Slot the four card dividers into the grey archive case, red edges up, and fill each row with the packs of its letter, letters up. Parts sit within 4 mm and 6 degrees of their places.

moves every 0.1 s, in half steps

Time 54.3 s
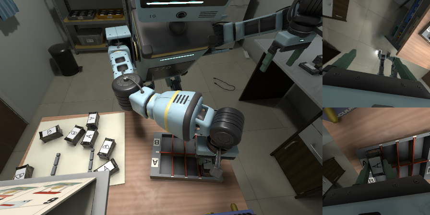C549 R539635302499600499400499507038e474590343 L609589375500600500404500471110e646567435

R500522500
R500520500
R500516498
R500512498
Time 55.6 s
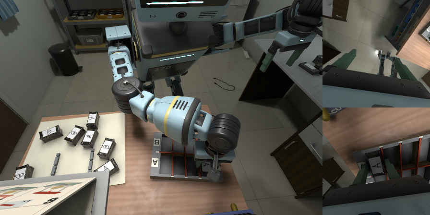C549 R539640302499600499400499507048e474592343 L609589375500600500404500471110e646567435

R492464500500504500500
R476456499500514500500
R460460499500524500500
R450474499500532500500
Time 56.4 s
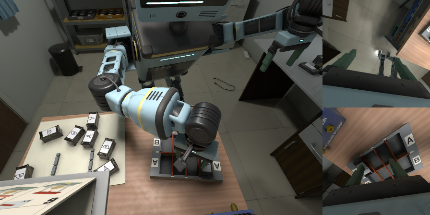C549 R522630301499600499410499544080e457587340 L609589375500600500404500471110e646567435

R454502499500536500500e454500499
R456498499500538500500
R456500501500538500500
R458502499500536500500
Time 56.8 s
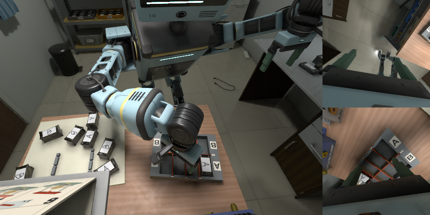C549 R512630301499600500426500568089e447587340 L609589376500600500404500471110e646567435

R458500497500536500500
R458500499502536500500
R460500501502536500500
R460500499500536500500
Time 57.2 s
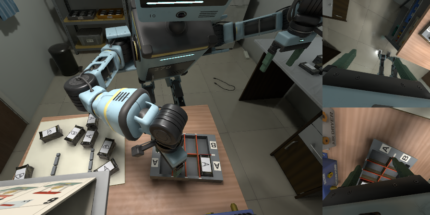C549 R504630301499600500445500583089e439587341 L609589375500600500404500471110e646567435

R460500499500536500500
R460500499500536500500
R460500499500536502500
R462500499500536502500
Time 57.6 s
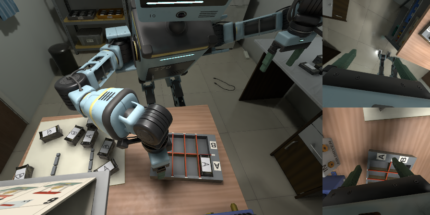C549 R494630301499600500473500596089e431588343 L609589375500600500404500471110e646567435

R462500499500536500500
R460500499500536500500
R460500499500536500500
R460500499500536500500
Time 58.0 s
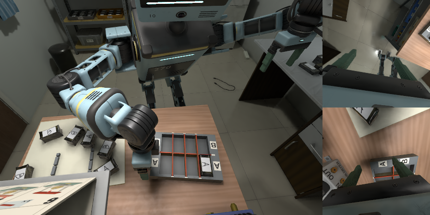C549 R486630300499600500501500600089e424588345 L609589375500600500404500471110e646567435

R458500499500536500500
R458502499500538500500
R458502499502538500500
R456502499502536500500e472494513
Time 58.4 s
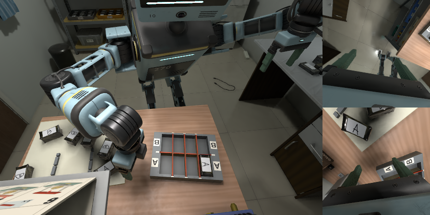C549 R477630300499600500530500596089e418589347 L609589375500600500404500471110e646567435

R454502499500536500500
R454500499500536500500
R452502499500536500500
R450502499500536500500
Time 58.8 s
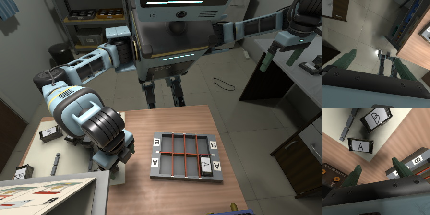C549 R466631300499600500555500584089e410589351 L609589375500600500404500471110e646567435

R448504498500536500500
R444506498500536500500
R448508498500530500500
R460512497500522502500
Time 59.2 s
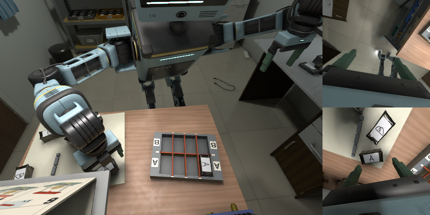C549 R454632299500600500575500567089e403590355 L609589375500600500404500471110e646567435

R476510497500512502500
hold
hold
R500500500500500500500
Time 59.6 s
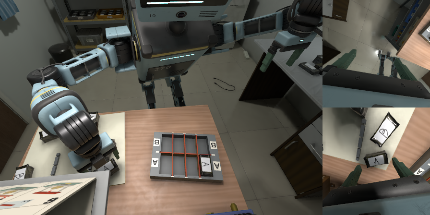C549 R451633299499600500578501562089e402591356 L609589375500600500404500471110e646567435

hold
R500506500
R502514500
R502520500
R500526500
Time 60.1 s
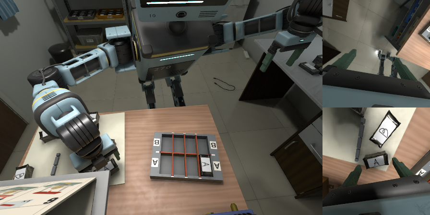C549 R452636299499600500578501562089e402592356 L609589375500600500404500471110e646567435

R500526500
R500520500
R500512500
R500506500
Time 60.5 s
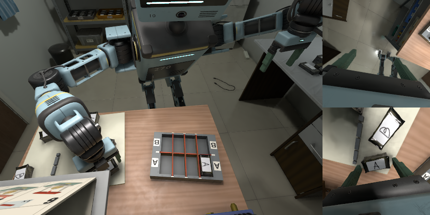C549 R452640299499600500578501562089e401593356 L609589375500600500404500471110e646567435

R500504500
hold
hold
R500500500500502500482
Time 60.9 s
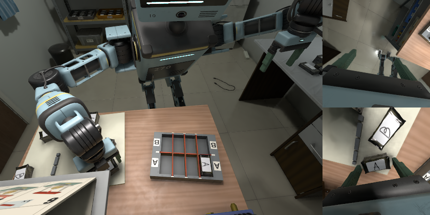C549 R452641299499600500578501562089e401594356 L609589375500600500404500471110e646567435

hold
R500500500500500500500
hold
R500498500
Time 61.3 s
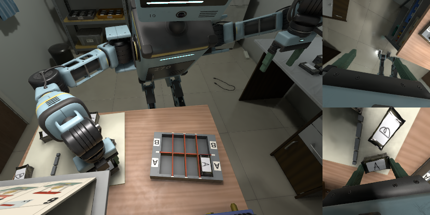C549 R451641299499600500578501562073e401594356 L609589375500600500404500471110e646567435

R500486500
R500470502
R500460510
R503454520500498500500
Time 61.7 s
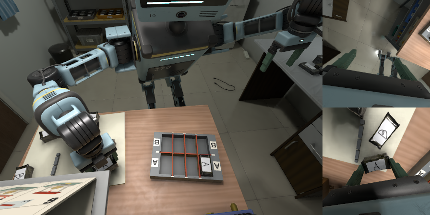C549 R452635300499600500578501562073e401592357 L609589375500600500404500471110e646567435

R515452526500494500500e498476502
R537452525500488500500
R568464518502480500500
R592478509502472500500
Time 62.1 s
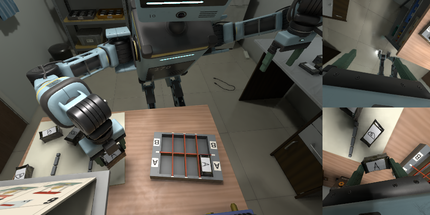C549 R460625305499600500573500569073e404587355 L609589376500600500404500471110e646567435

R604492501500468500500
R606498495500466500500
R606500489500464500500
R606500487500462498500e585488466
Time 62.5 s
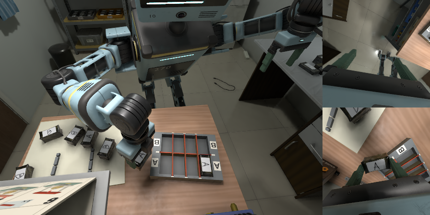C549 R486624304499600501549500587073e421586346 L609589375500600500404500471110e646567435

R604500489500464498500
R604500493498464500500
R606504495498464500500
R606508499500466498500
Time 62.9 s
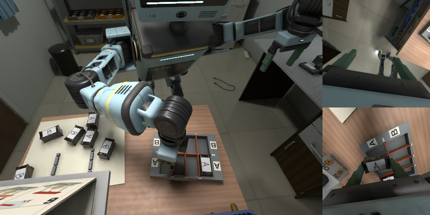C549 R506625302499600500526500596073e442584341 L609589375500600500404500471110e646567435

R602514501500470498500
R592518503500476500500
R562520502498484500500
R532520501498492500500
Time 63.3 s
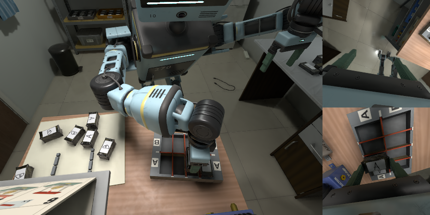C549 R526629303499600500508500600073e460586341 L609589375500600500404500471110e646567435

R512512500
hold
R500500500
hold
R498502500
R500508500
